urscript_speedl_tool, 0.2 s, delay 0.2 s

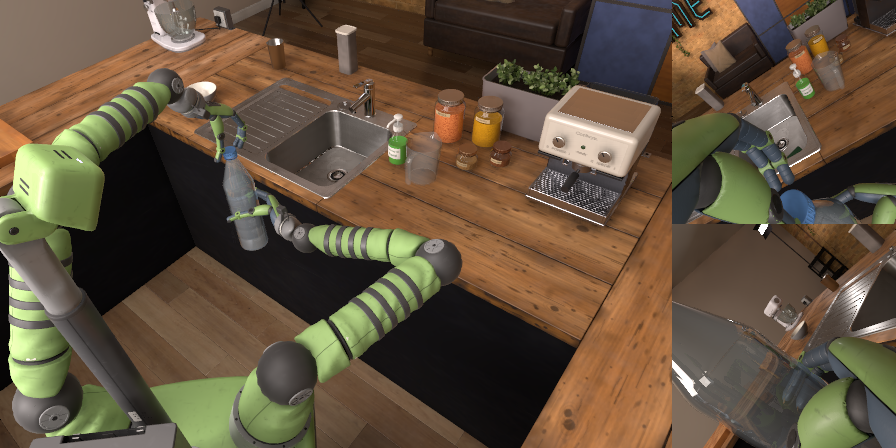R -362 922 1064, -99 8 14, 14 -3 99, 73, tips 10 2 147, 22 89 144, 5 90 145. L -343 730 1076, -2 100 -1, -61 -1 -79, 57, tips 15 -5 146, 23 -77 144, 6 -77 144. Camera 1110, -6 69 72, 100 8 0

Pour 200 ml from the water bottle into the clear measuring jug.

speedl(in_tool([-0.001, 0.002, 0.002, 0.00, 0.00, 0.00]), a=5) # right
rq_move(131) # right
set_thumb([0.000, 0.000, 0.000]) # right
set_index([0.000, 0.000, 0.000]) # right
set_middle([0.000, 0.000, 0.000]) # right
speedl(in_tool([-0.009, 0.004, -0.002, 0.03, -0.01, 1.23]), a=5) # left
rq_move(132) # left
set_thumb([0.000, 0.000, 0.000]) # left
set_index([0.000, 0.000, 0.000]) # left
set_middle([0.000, 0.000, 0.000]) # left
